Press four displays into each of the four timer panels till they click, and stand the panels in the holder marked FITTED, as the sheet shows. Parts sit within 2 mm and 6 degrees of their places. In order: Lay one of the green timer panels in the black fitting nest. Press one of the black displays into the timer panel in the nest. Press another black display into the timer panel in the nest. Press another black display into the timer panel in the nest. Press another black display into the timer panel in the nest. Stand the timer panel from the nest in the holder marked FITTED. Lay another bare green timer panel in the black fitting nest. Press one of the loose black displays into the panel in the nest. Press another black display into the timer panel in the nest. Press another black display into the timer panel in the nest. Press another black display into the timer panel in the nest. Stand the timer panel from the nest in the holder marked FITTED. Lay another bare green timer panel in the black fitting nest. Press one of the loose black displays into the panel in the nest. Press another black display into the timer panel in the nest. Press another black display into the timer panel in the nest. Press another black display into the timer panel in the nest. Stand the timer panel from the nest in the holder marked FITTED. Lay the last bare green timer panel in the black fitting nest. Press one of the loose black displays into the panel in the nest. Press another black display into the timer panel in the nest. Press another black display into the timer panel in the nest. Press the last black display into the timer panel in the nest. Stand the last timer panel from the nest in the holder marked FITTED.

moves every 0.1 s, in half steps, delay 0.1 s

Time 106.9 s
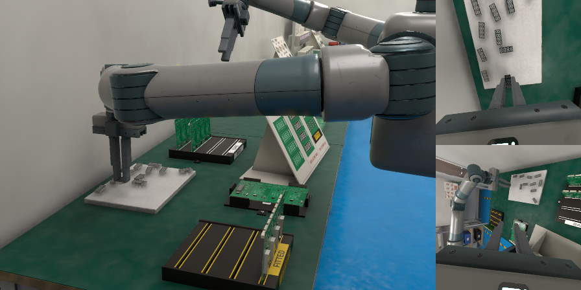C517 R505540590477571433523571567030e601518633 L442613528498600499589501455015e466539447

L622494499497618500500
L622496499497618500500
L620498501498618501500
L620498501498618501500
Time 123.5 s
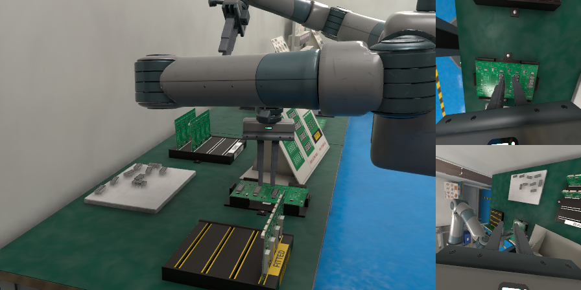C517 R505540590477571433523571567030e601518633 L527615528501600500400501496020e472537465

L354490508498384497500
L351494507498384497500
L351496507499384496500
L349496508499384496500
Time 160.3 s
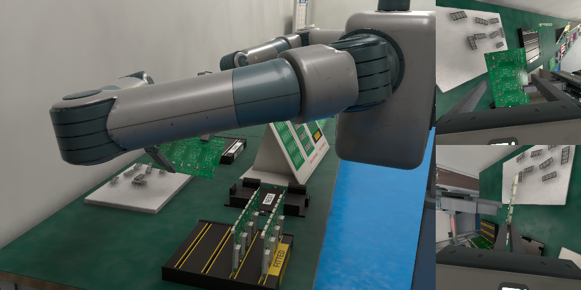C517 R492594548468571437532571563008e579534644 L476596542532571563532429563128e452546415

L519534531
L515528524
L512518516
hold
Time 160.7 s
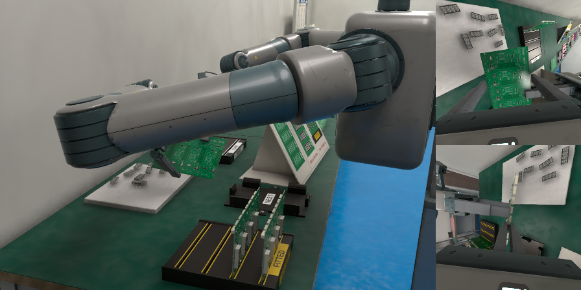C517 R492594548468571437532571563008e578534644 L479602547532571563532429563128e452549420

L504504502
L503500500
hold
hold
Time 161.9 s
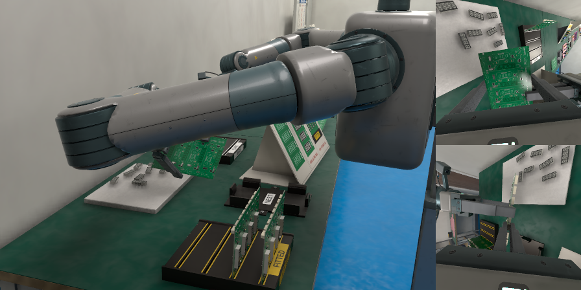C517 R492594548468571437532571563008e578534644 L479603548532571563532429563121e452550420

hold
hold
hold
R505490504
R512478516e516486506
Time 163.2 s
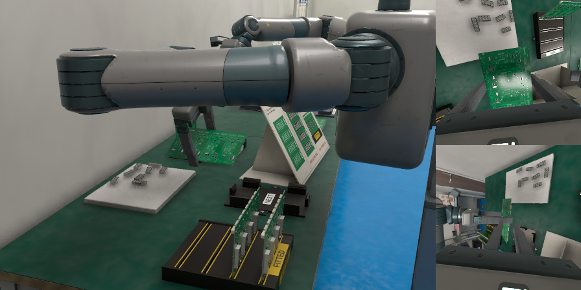C517 R502564569468571437532571563030e600523649 L495594538514594531535466587121e449526440

R538374571 L606520457440490523500
R533388560 L616544467452492519500
R527412545 L623568477468496513500
R519436531 L627586486
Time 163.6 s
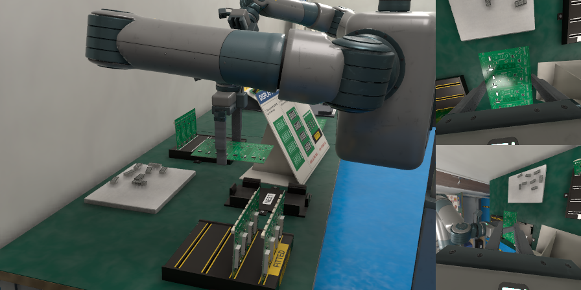C517 R508545580468570437532571563030e608516649 L513600532501600503532497595121e455518470

R511460519 L619598492494500502500
L599602494
L571594496
L542580497
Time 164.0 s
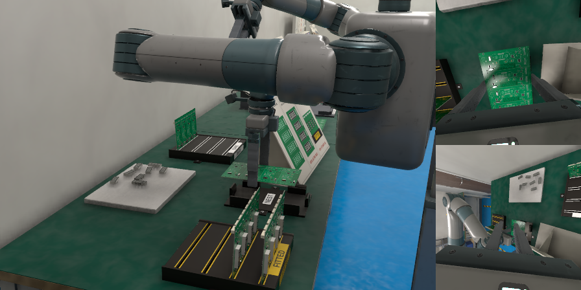C517 R509540583468571437532571563030e609515648 L530617532500600500532500595121e461531487

L522560497
L510542497
L503526498
L502516499
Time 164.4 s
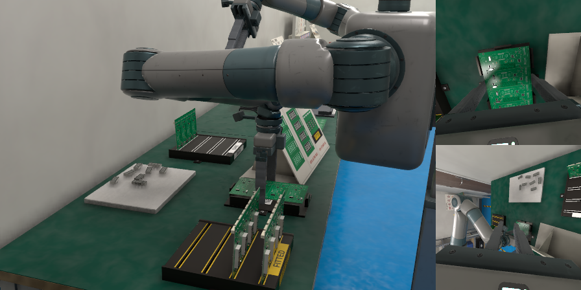C517 R509540583468571437532571563030e609515648 L533626532500600500532500595121e463538489

L500508497e499502498
L503504493e500498500
hold
hold
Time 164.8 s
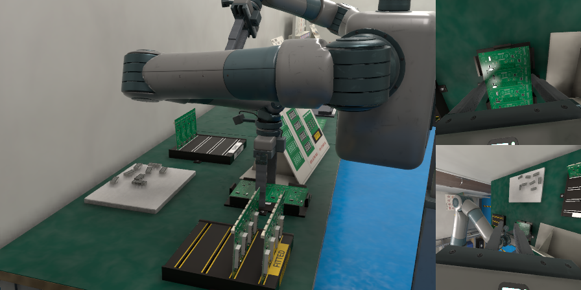C517 R509540583468571437532571563030e609515648 L533627531500600500532500595121e463538489

hold
L502502496500500500510
hold
hold
L500498497
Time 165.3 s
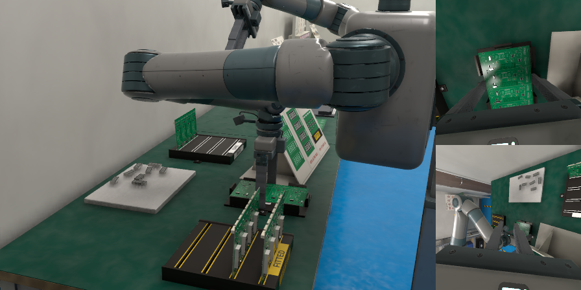C517 R509540583468571437532571563030e609515648 L533627531500600500532500595128e463539489

L500494497
L500480497
L499462498
L490440497
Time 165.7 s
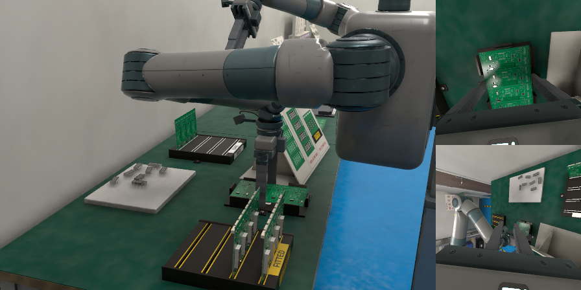C517 R509540583468571437532571563030e609515648 L533625531500600500532500595128e463537489

L476426497500498500500
L436428499500488500500
L396442502500472500500
L362464509500452500500
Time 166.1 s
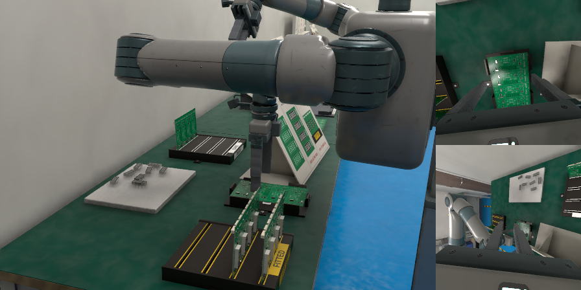C517 R509540583468571437532571563030e609515648 L525614531500600500526500597128e459528481

L349480518500434500500e464484403
Re497498500 L344492529500422500500e472492419
L346496538500416500500e481496438
Re497490500 L347496547501414502500e488500462
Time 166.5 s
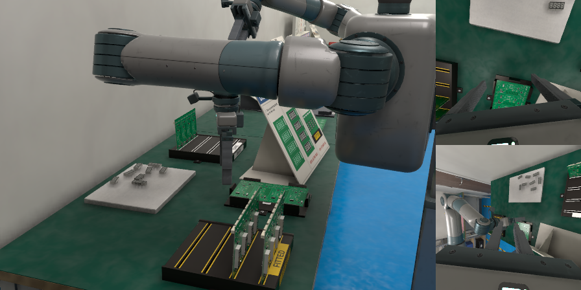C517 R509540583468571437532571563030e609515648 L499611536501600500485500599128e453526467

L349500550501414502500e495508482
R502496496 L351498556501416502500e499510498
L352500558501416502500e503512510
L352502561501416502500e508510529
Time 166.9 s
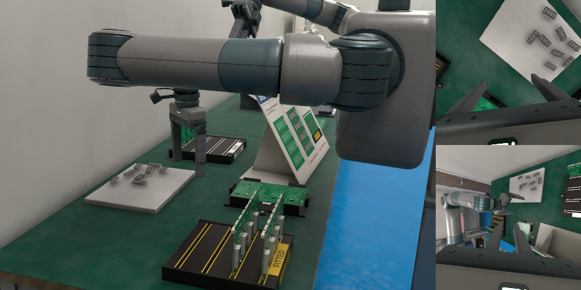C517 R509540583468571437532571563030e610514648 L471611546501600500436501576128e453527464

L356502560500416503500e512514541
L370504555501424504500e515514548
L391506547501436504500
L419510535502452503500
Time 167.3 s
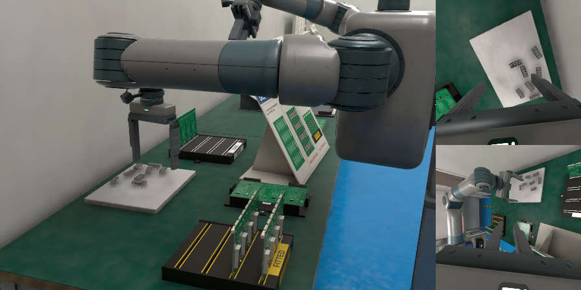C517 R509540583468571437532571563030e610514648 L452612555501600499411501546128e455529471

L443514523502466503500
L468514513502478503500
L485512506
L496506501501494502500
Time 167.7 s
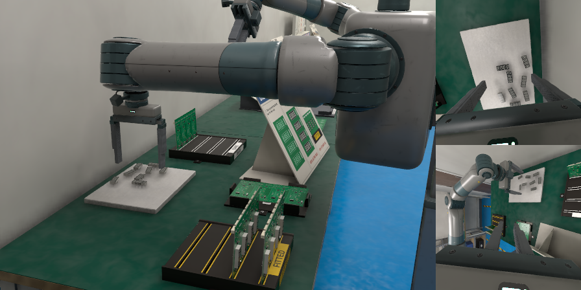C517 R509540583468571437532571563030e610514648 L444615558500600500405500531128e456531474

L500502500
hold
hold
hold
L500506497500500500460
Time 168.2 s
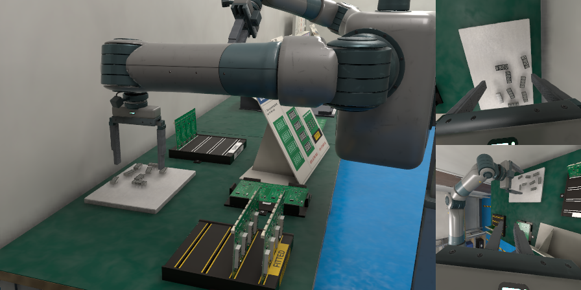C517 R509540583468571437532571563030e610514648 L444615558500600500405500530128e456531475

L500512497500500500460
L502518499500500500460
L502518499500500500460
L502518499500500500460
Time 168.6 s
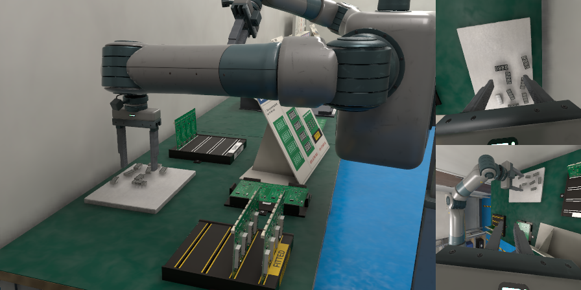C517 R509540583468571437532571563030e610514648 L444617558500600500405500530054e456533475

L502518499500500500469
L502518499
L500520497
L500520497
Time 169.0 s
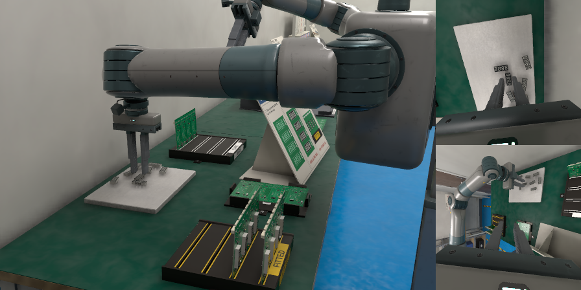C517 R509540583468571437532571563030e610514648 L444621558500600500405500530023e457535476

L500518497
L500514497
L500508497
L500504497
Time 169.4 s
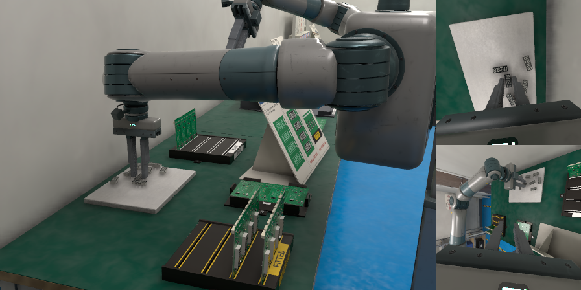C517 R509540583468571437532571563030e610514648 L444624558500600500405500530023e457537476

hold
hold
hold
L500498497500500500477
hold
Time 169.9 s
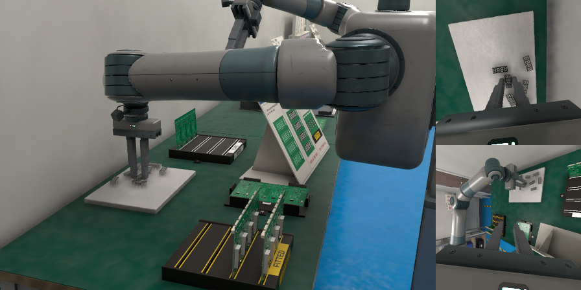C517 R509540583468571437532571563030e610514648 L444624558500600500405500530023e457537476

hold
hold
L503496498
L503486498
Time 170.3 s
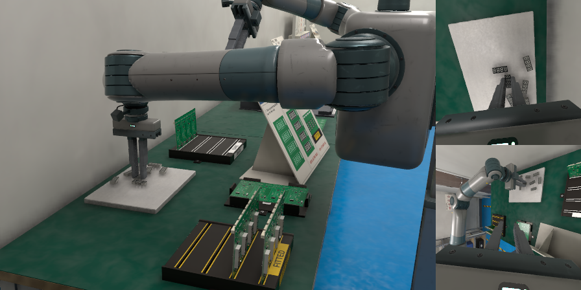C517 R509540583468571437532571563030e610514648 L444624558500600500405500530015e457537476

L505472497
L520452491
L544440483503500500500
L587444470504500499500
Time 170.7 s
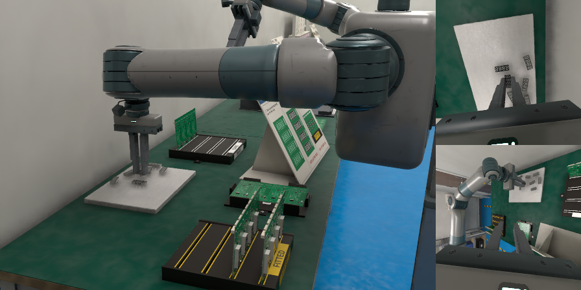C517 R509540583468571437532571563030e610514648 L446618558500600500405500530015e456533474

L626458457
L654476448505500497500
L666488444e490484465
L670496443504500495500
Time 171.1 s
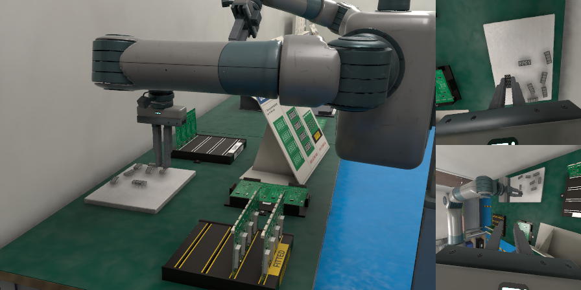C517 R510540583468571437532571563030e610515648 L472613549500600504405499530015e453528466

L670498443505500497500
L672498442
L668500443505500497500
L652510449e508512531
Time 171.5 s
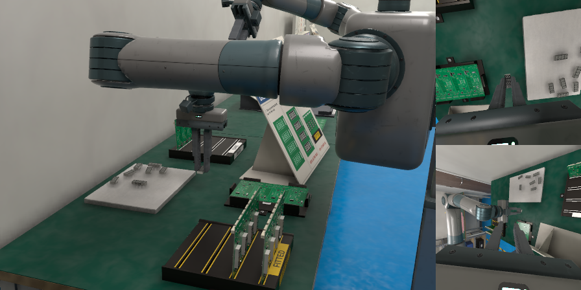C517 R509540583468571437532571563030e610515648 L497613542500600507405498530015e453528466

R500498497 L626520457502500496500
L590528468502500496500
L558532478
L531528488
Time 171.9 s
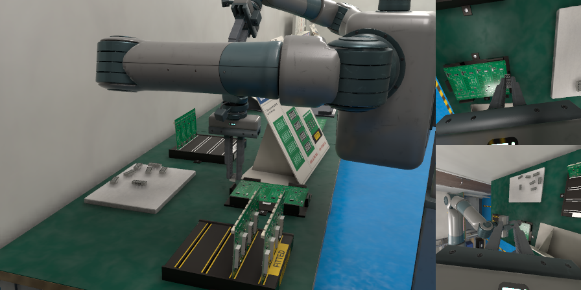C517 R509540583468571437532571563030e609515648 L514617536502600508405500530015e455531471

L515518494
L508510497
hold
hold
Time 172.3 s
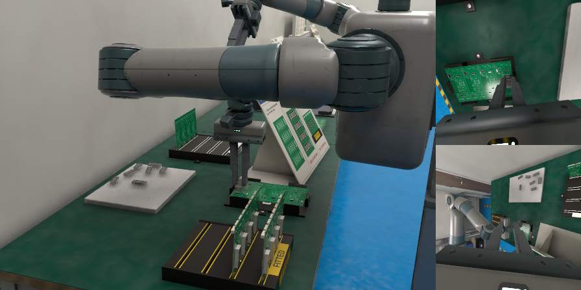C517 R509540583468571437532571563030e609515648 L516619536503600508405500530015e455534472

hold
hold
L500508497503500500500
L502514499504500499500
L503514498504500499500
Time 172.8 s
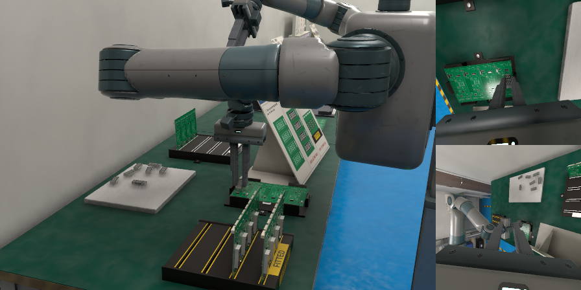C517 R509540583468571437532571563030e609515648 L516621536503600509405500530015e455535472

L503508498
L505502497
L507500495
L509500496
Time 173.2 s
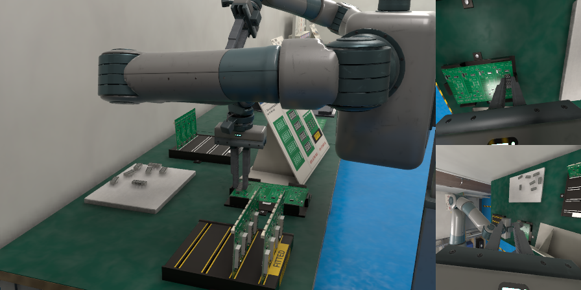C517 R509540583468571437532571563030e609515648 L516622536502599510405499530015e455536471

L513500494
L509502491
L505502489500500497500
L501502487
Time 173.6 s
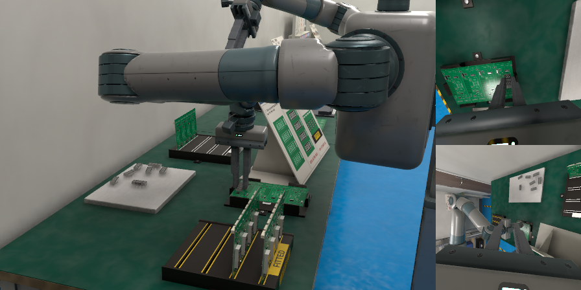C517 R509540583468571437532571563030e610515648 L516622535502599511405498530015e455536471

L500502486
L500504490496500498500
L503506493491500501500
L502508496485502503500
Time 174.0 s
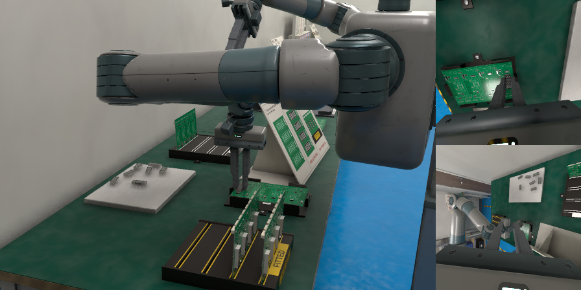C517 R509540583468571437532571563030e610515648 L516622535502599510405499530015e455537470

L503508498483502504500
L503506498487502502500
hold
hold
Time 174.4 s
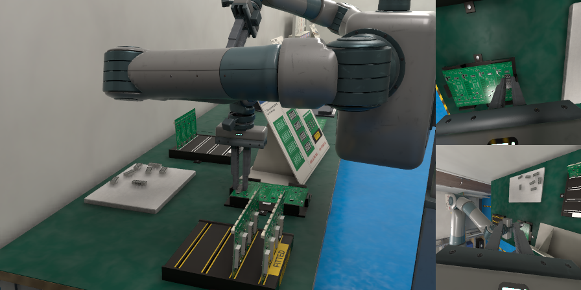C517 R509540583468571437532571563030e609515648 L516622535501600502405500531015e457535476

hold
L502504496500500500500
hold
L503506498
L503508498500502500500
L505512497
L503514498
